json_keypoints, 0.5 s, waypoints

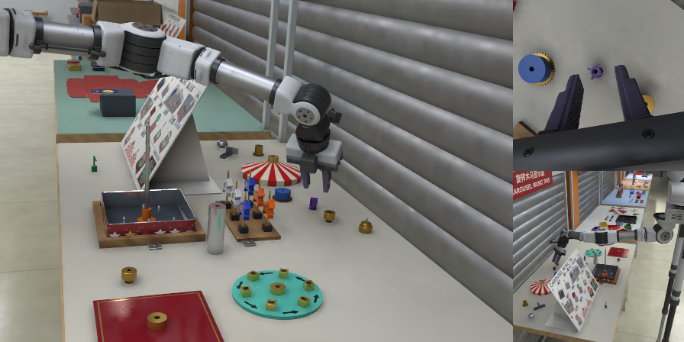R 968 -7 66, 30 37 -88, 77 -63 0, 35. Base. Camera 443 -1183 509, 29 90 -31, 96 -29 7
{"arm": {"points": [932.0, -51.4, 172.1, 946.4, 10.2, 66.5, 988.8, -24.5, 66.3]}, "base": [0.0, 0.0, 0.000]}

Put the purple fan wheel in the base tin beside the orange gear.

{"arm": {"points": [928.2, -39.2, 138.9, 947.9, 21.0, 33.4, 987.2, -17.2, 33.1]}, "base": [-0.1, 0.1, 0.000]}
